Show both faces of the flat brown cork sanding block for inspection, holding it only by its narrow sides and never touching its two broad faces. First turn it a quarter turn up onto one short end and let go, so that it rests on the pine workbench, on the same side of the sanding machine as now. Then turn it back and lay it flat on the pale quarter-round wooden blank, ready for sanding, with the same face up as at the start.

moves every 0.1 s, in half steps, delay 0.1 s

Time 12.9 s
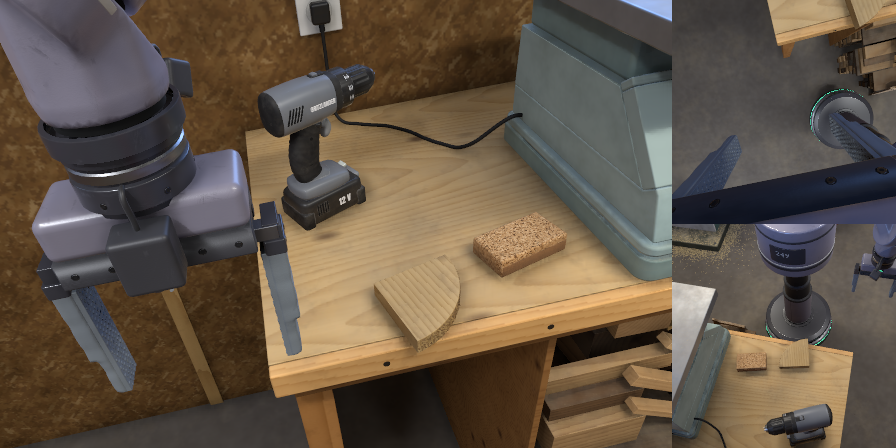C537 R470576312500600500598500518110e523458278

hold
R504502506502502500500
R511504519504508500500
R522510537506516500500
R534516556510522501500
R544520569514528501500
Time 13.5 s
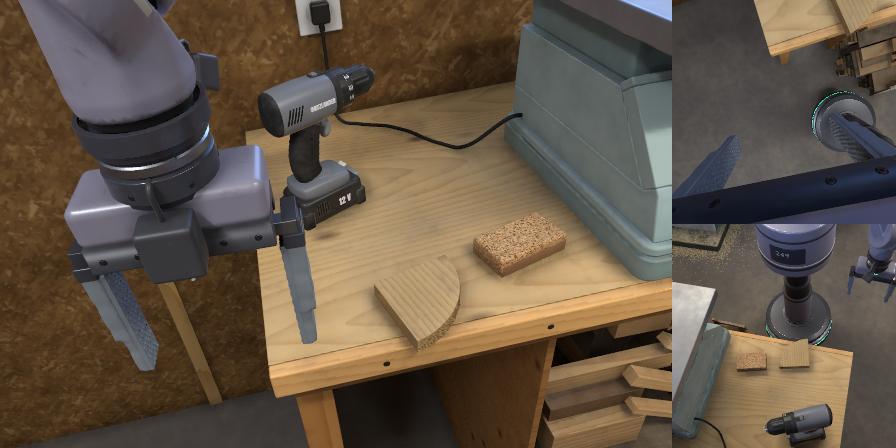C537 R474578318500600503599500510110e523458280

R549522573518530501500
R551522573518530499500
R553522574518532497500
R555524574518532497500
R556524572518530495500
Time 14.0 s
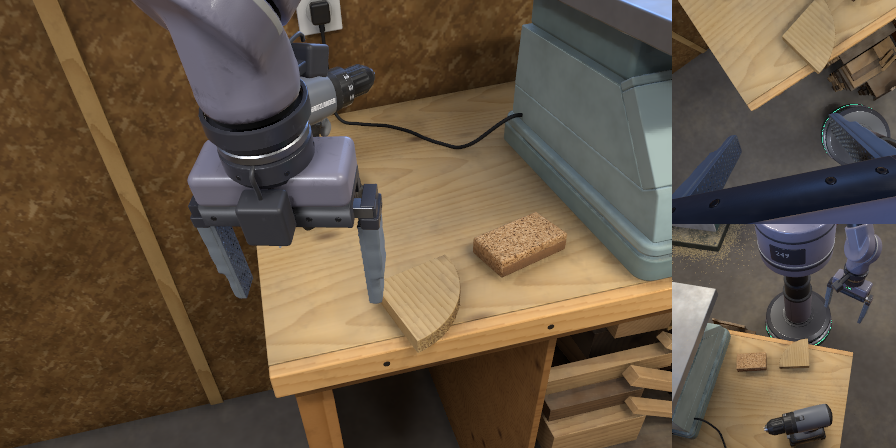C537 R488584338503598517598500481110e526460287

R560524570518530495500
R562526568518530493500
R564526566519530491500
R566528564521530491500
R566528562521530491500
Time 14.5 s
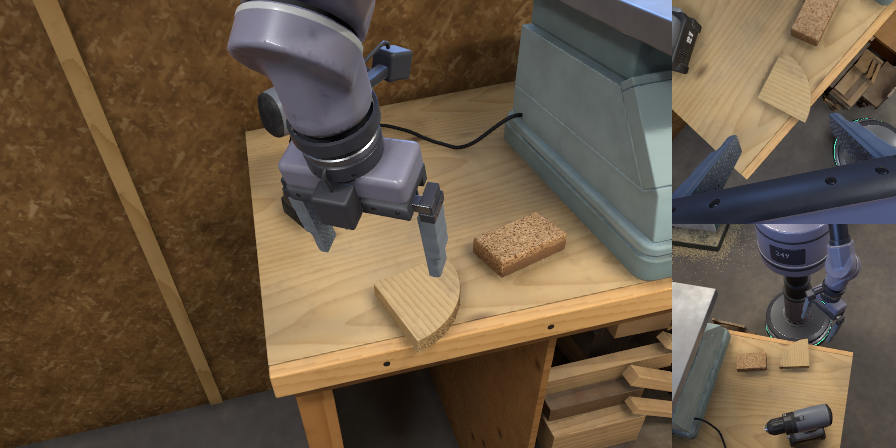C537 R505591356515594529589500454110e527465296

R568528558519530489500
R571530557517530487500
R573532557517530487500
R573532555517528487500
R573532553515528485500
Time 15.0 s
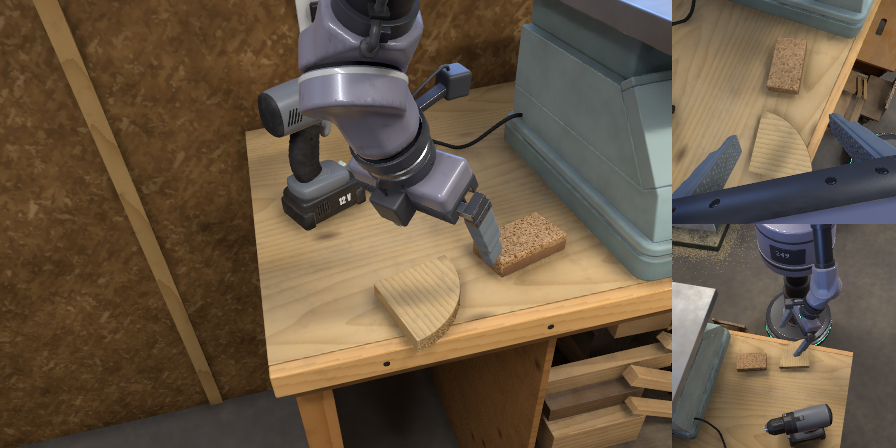C537 R524600371534587535572500431110e528475307

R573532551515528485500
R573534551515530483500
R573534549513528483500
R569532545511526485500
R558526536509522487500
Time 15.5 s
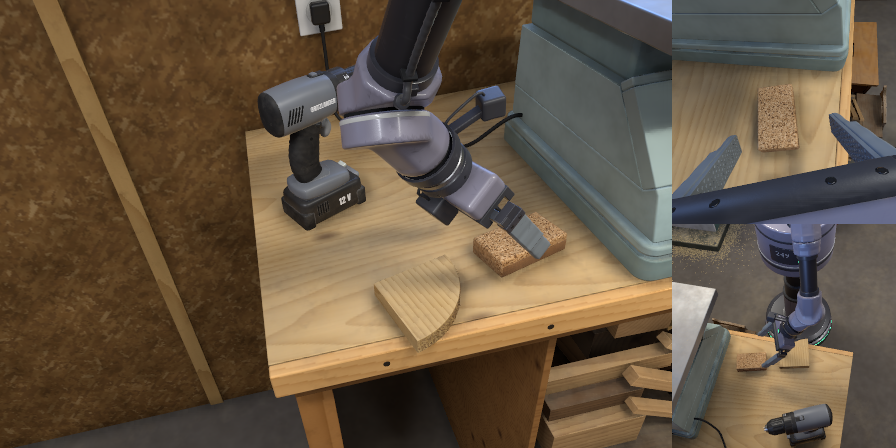C537 R544609384554578532551499414110e529491319

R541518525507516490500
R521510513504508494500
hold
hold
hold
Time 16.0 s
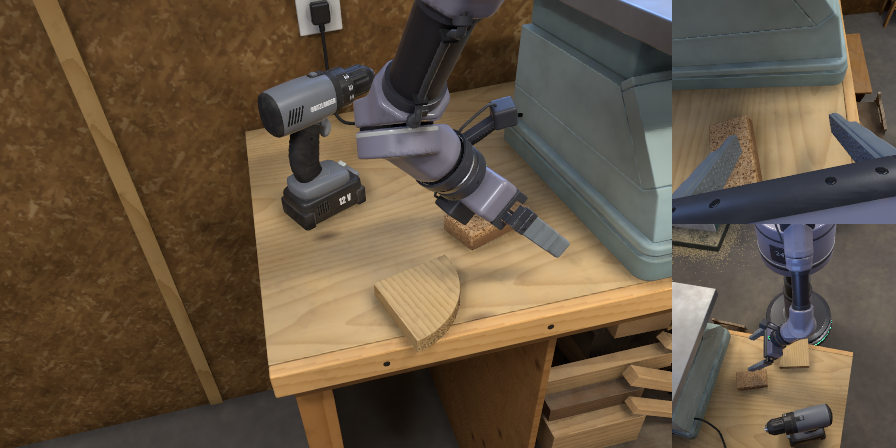C537 R552613389562573528542499409110e531501324

hold
hold
R493498512500498500500
R482498527
R469498550500496502500
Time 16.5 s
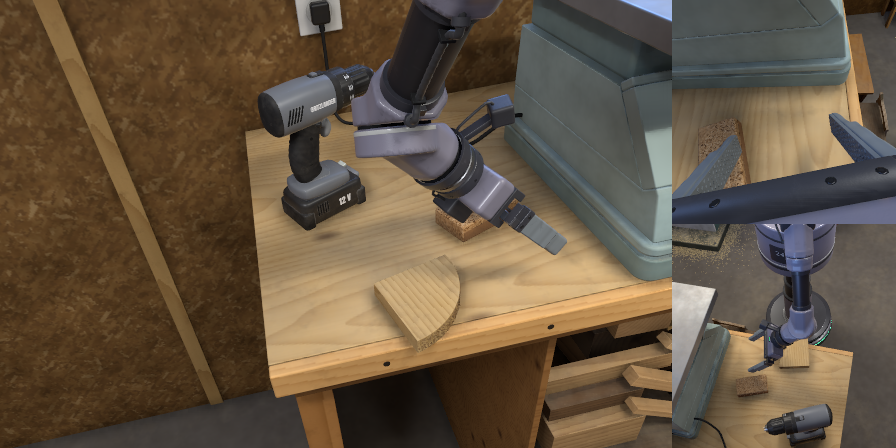C537 R550612391562573529543500410110e531501324

R456500567500492502500
R449506571500488504500
R450514565500486506500
R463516550500488504500
R476514533500492502500
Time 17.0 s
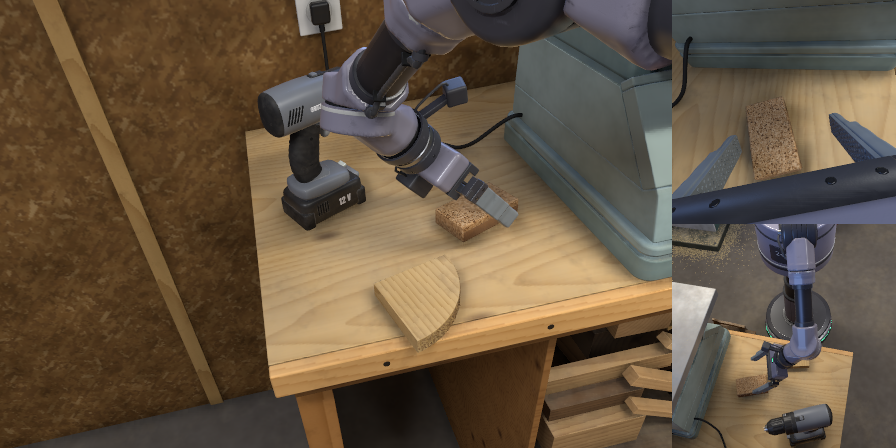C537 R539614407557575532550499413110e529515327

R487508515502494502500
R494504506
hold
hold
R504508502
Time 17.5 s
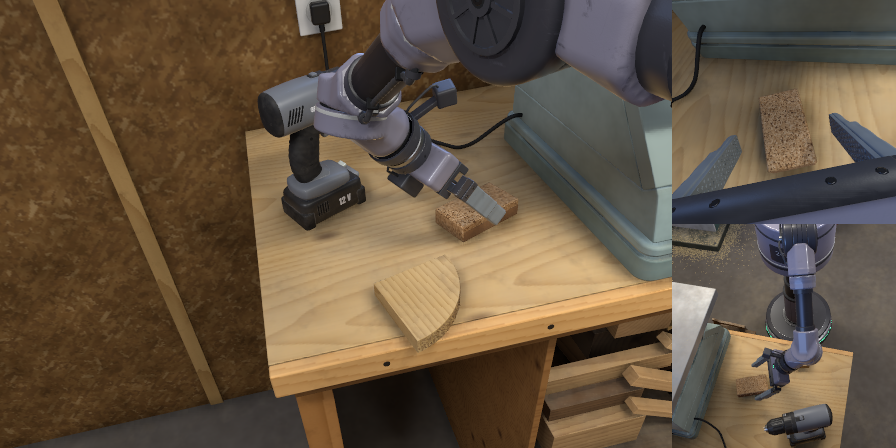C537 R537616410556576534552500415110e528520327

R510518505
R513530509
R513536511500498500460
R511532511500498500460
R510522507500498500460
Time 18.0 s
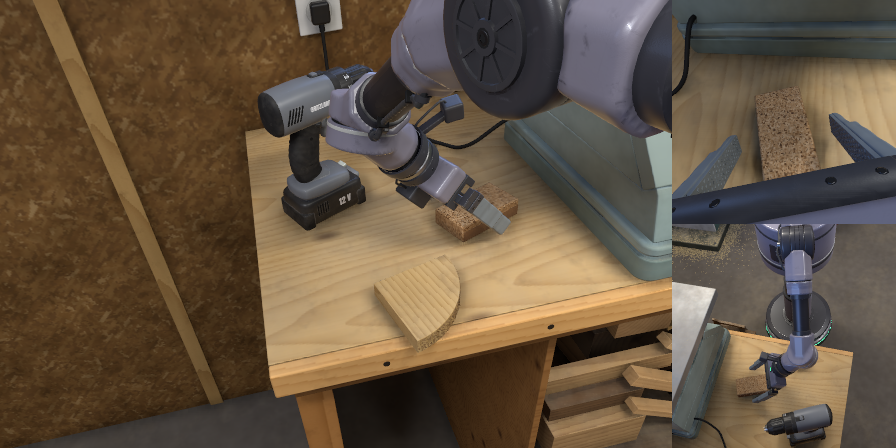C537 R539622412555576534553500415107e530526328

R504510504500498500460
R500504502500500500460
R500500500500500500490
R500500500502500500490
R500500500502500500490
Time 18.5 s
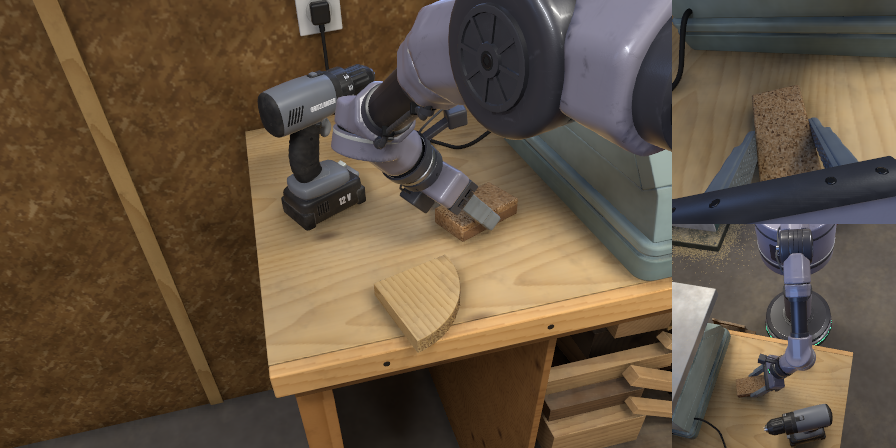C537 R540624413555576534553500415062e531530328

R500502500500500500500
R500502500
hold
hold
R496486498500500502500
R490472495498500506500
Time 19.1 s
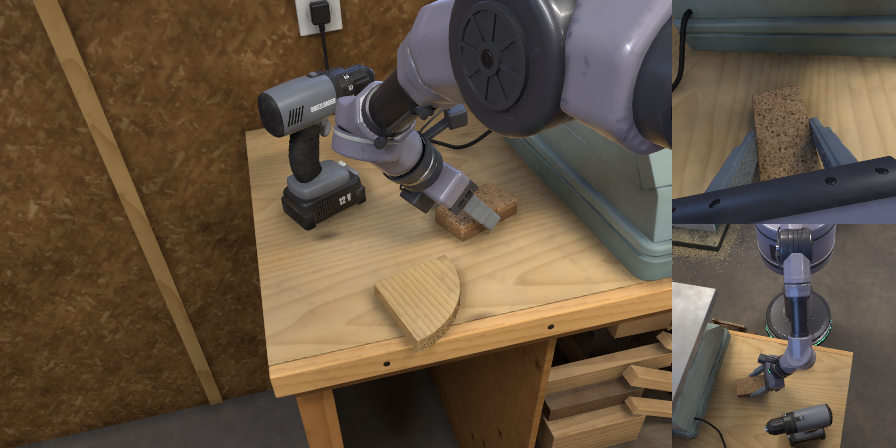C537 R540624413555576535553500415062e531529328

R479456489491502513500
R467448480485504521500
R457450475480506529500
R452458473478506533500
R450468473480506533500
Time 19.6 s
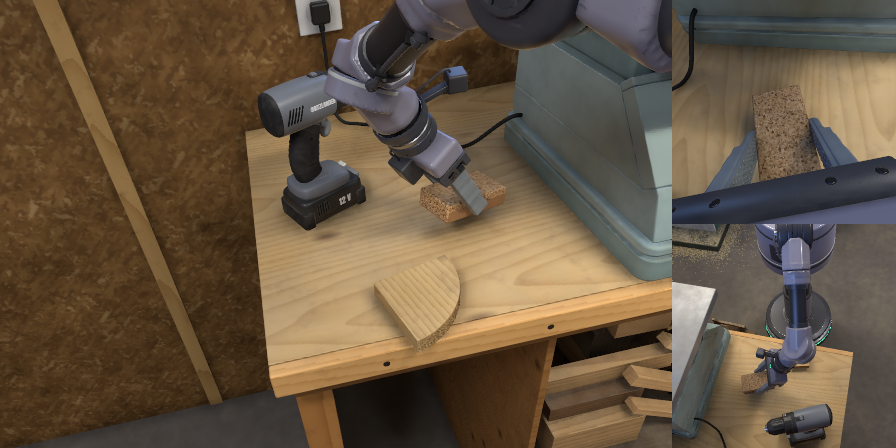C537 R533613409544586527551501414062e532515328

R450476473480504533500
R448482471480504533500
R446486470480506535500
R446490470480506535500
R446494470480504535500
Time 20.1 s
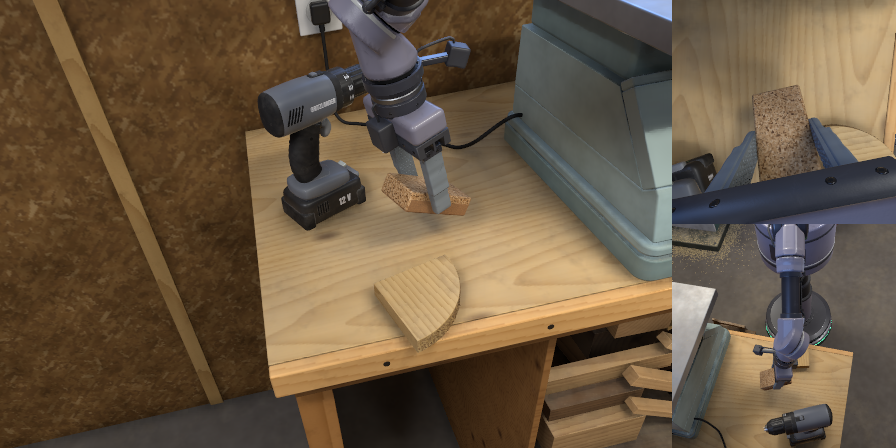C537 R519607401517598509547500412062e535507328

R446496470482504535500
R446498470482504535500
R446498470482506537500
R448500471482506537500
R452502473484504535500
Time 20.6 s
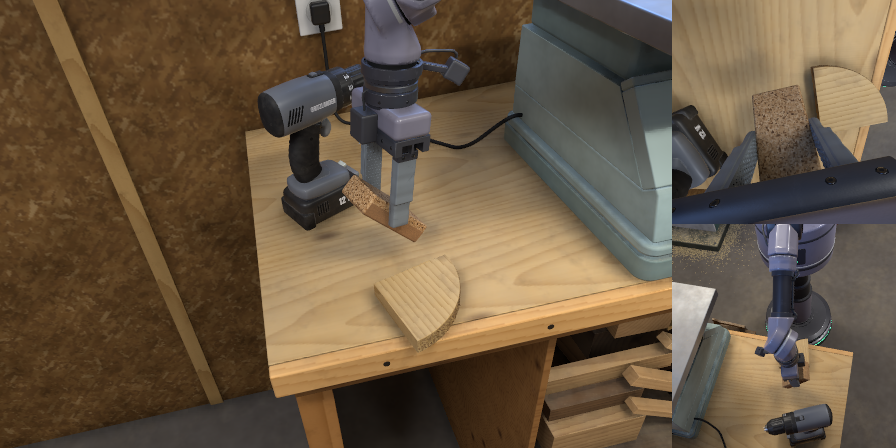C537 R504606393486599493543500410062e538507329

R454502475484504535500
R456500475484504537500
R457500477484506537500
R457502477484506537500
R459504479486504537500
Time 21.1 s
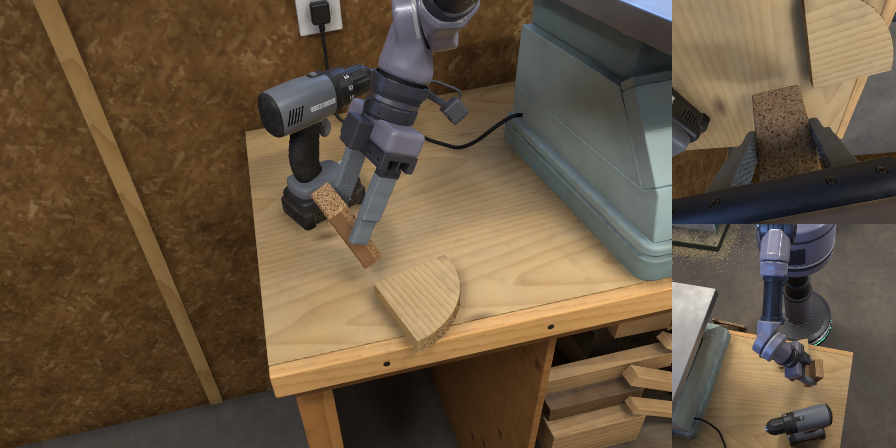C537 R491606386456587481539500408062e542511331

R463504480486504535500
R469502482486506533500
R477502488490504525500
R486502493495502518500
hold
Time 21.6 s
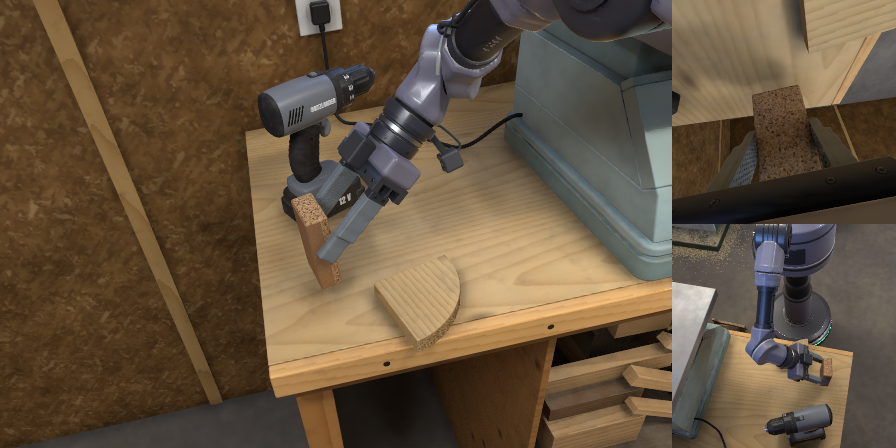C537 R482607382432569474536500407062e545519333

R498500500
hold
hold
R500510500
R500518498
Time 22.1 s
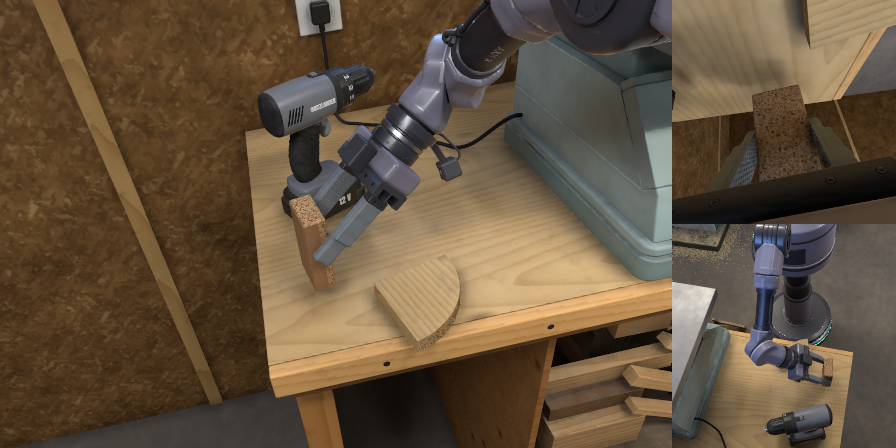C537 R481607381429566473535500407062e546521334

R500522500
R500522500
R500520500
R500514500
R500508500
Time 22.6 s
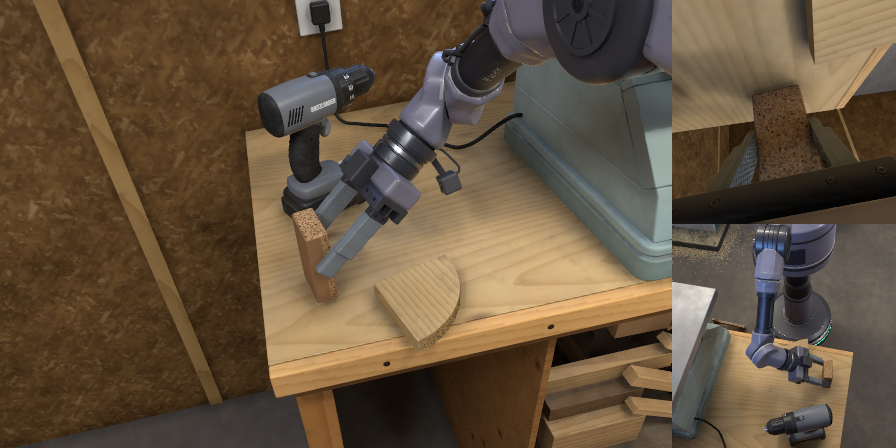C537 R481613381429566473536500407062e546526334

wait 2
R500502500500500500540
R500502500500500500540
R500502500500500500540
R500502500500500500540
R500502500500500498540
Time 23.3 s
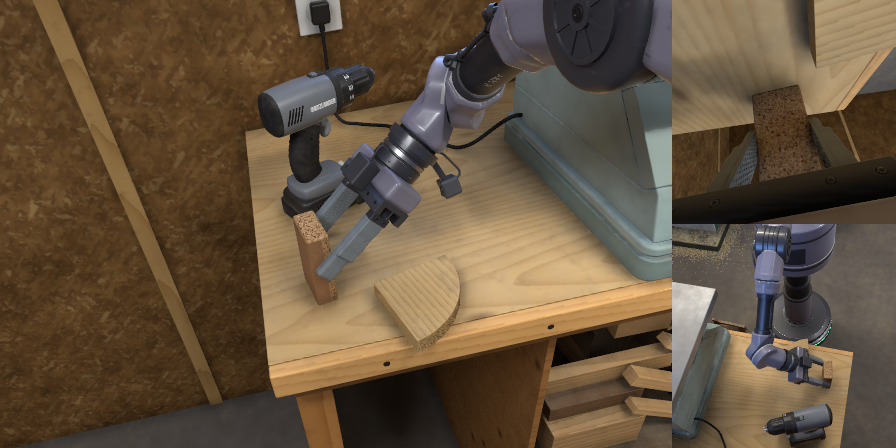C537 R481614381429565473535500406062e546527334

R500500500500500498528
R500500500500500500500
hold
hold
hold
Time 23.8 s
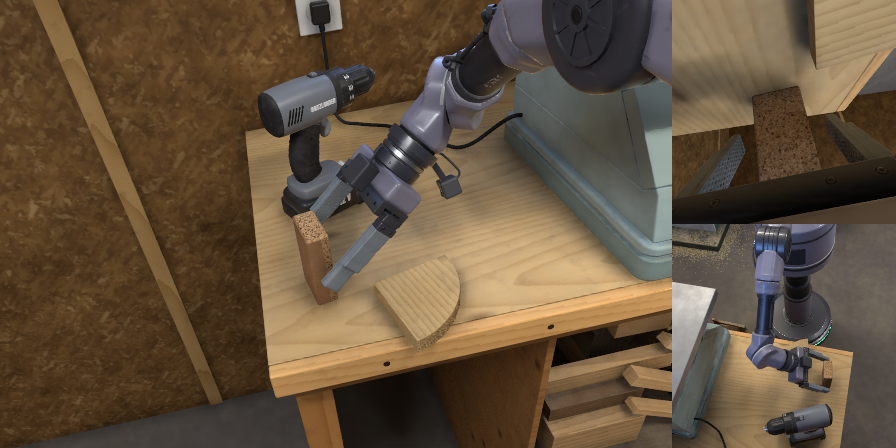C537 R481614381429565473535500406109e546527334

R504496502
R512488505
R525476510
R539464515
R541464515
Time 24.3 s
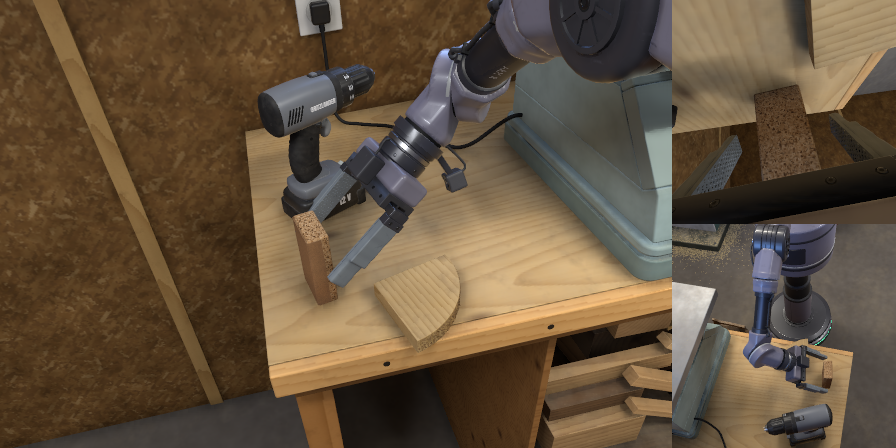C537 R484611382429565474535500406110e548525334

R529472512
R518484507
R506494502
hold
hold
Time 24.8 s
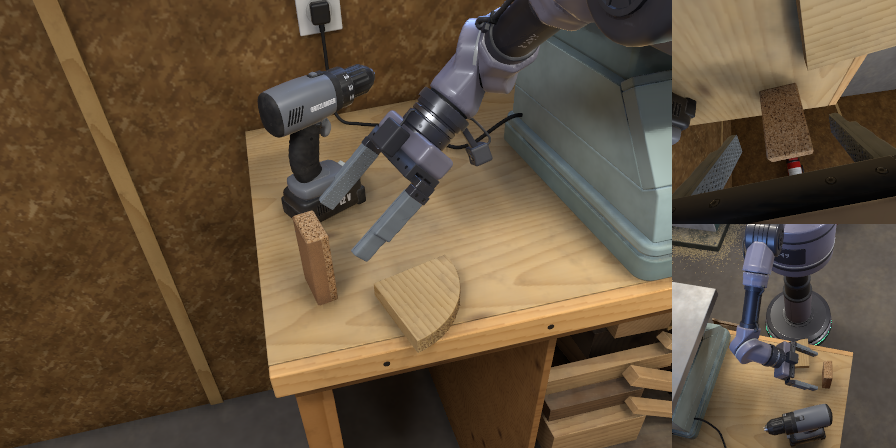C537 R491605385429565473535500406110e552521335

hold
R490510495
R479520491
R465530486500498500500
R461536485500498500460
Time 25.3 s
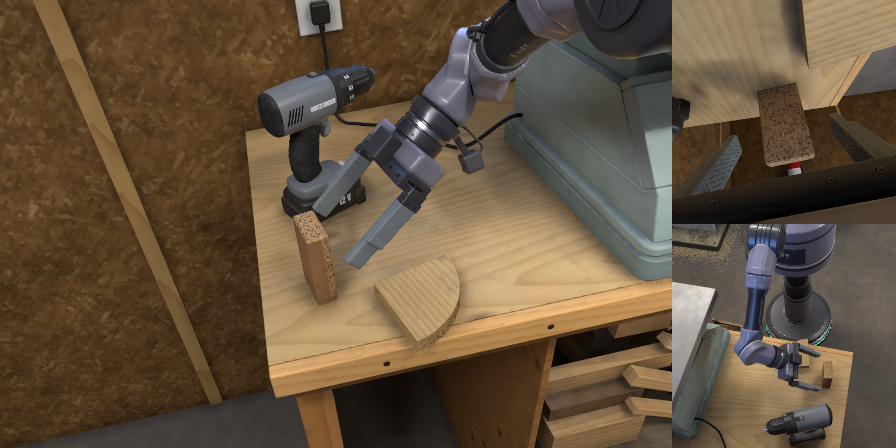C537 R487608384429565473536500407110e550522335

R467532488500498500460
R479520491500500500460
R488508495
R496502500502500500460
R500500502502500500460
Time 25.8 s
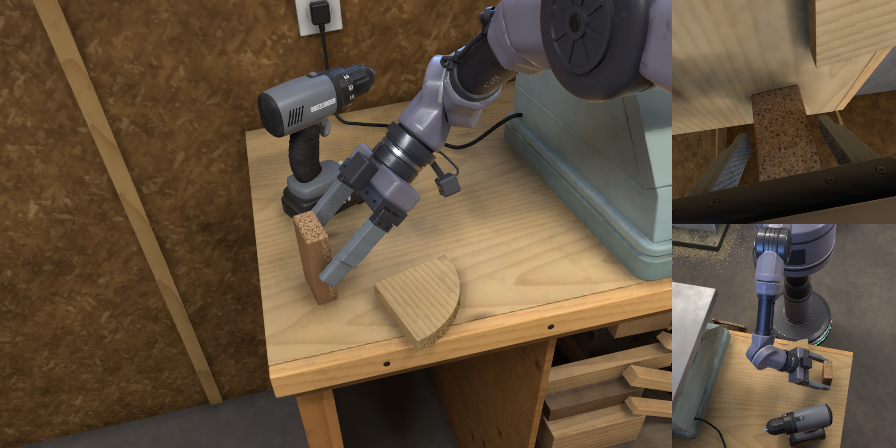C537 R481614381430565472537500407074e546528334

R500500500500500500460
R500500500500500500490
R500500500500500500490
R500500500500500500490
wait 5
R502486498500500498500
R506474498502500494500
R514468495507500482500
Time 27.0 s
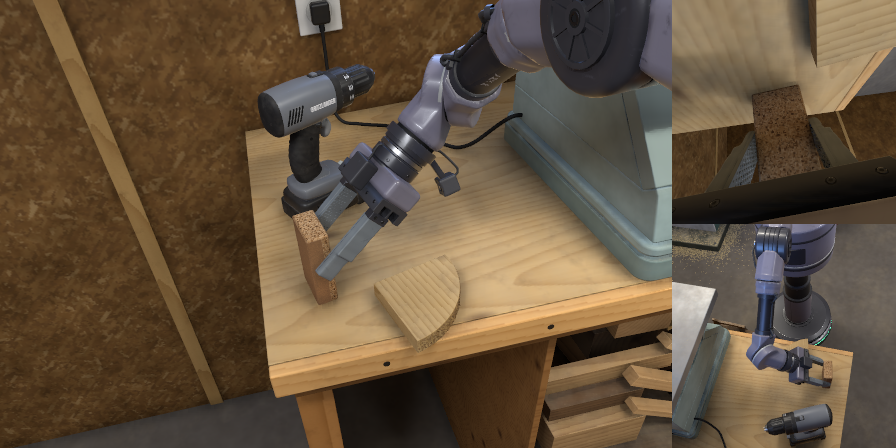C537 R481613381430566473537500407062e546526334

R521468491510500473500
R525474490512498467500
R529482490512498465500
R529488490512498465500
R529490492514500463500
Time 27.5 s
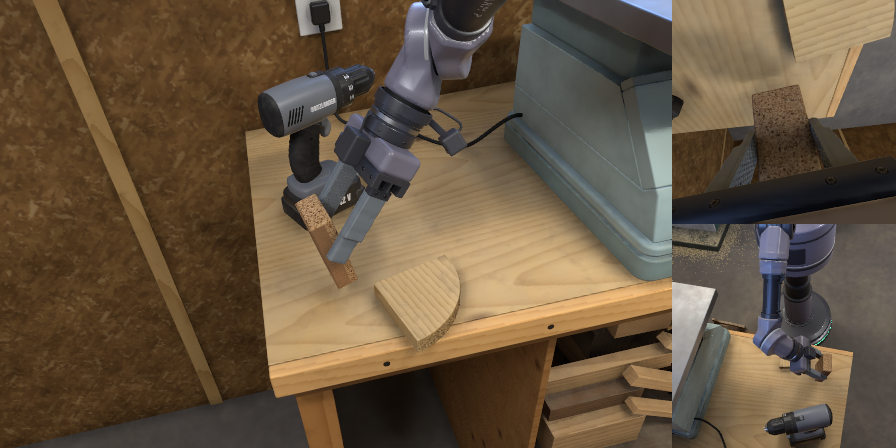C537 R487606379447582480536500407062e542505330

R531492490514500463500
R531494490514498465500
R531498490514498463500
R531500490512500463500
R531500490512500463500
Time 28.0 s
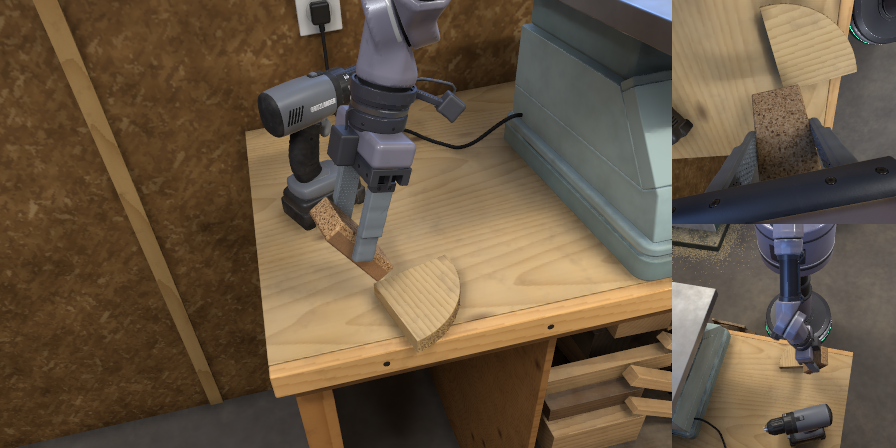C537 R495604376476597491537501407062e536491323

R531500490514500463500
R531504490514500465500
R529506492514500465500
R529510492514500463500
R529512492514500463500
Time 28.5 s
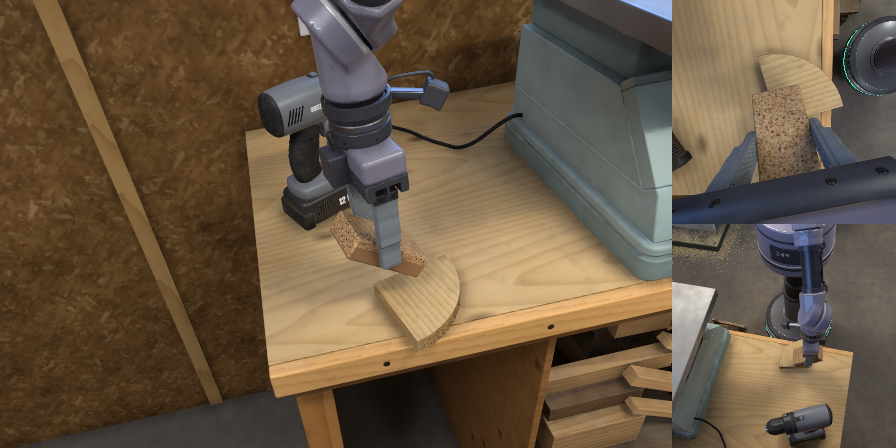C537 R503604373508600503537500407062e529487317

R527514492516500463500
R525516492516500463500
R522518493514500463500
R522520495514500465500
R522522493516500467500
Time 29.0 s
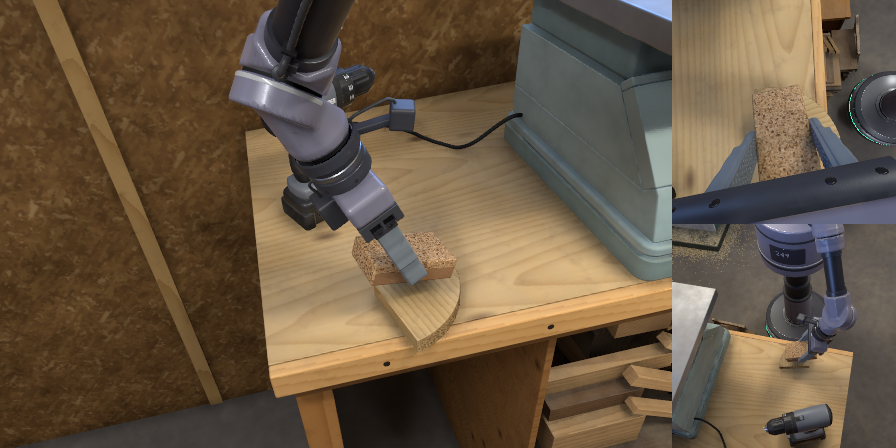C537 R510608371540591515537499407062e519493314

R518520493514500467500
R512516497512498475500
R508512499507498484500
R506506498505500492500
hold
